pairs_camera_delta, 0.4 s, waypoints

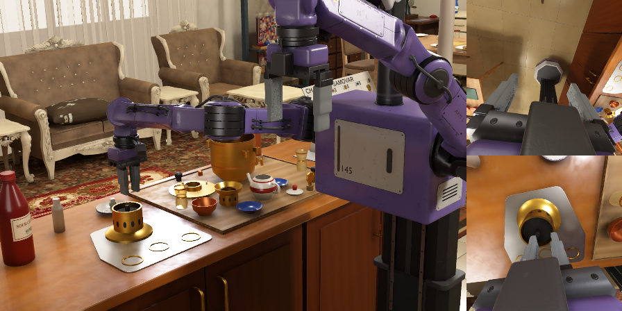R -283 90 1850, 3 96 29, 71 -23 66, 26. L 107 -63 1125, 3 96 29, -68 -19 71, 94. Base. Camera 1684, -3 -96 -29

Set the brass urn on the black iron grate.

R: position x=+90 y=-64 z=+109 rotation rx=+0.0 ry=+0.1 rz=-0.1 | L: position x=+0 y=+0 z=+0 rotation rx=+0.0 ry=+0.0 rz=+0.1 | base forward=+0 left=+0 turn_left=+0.0
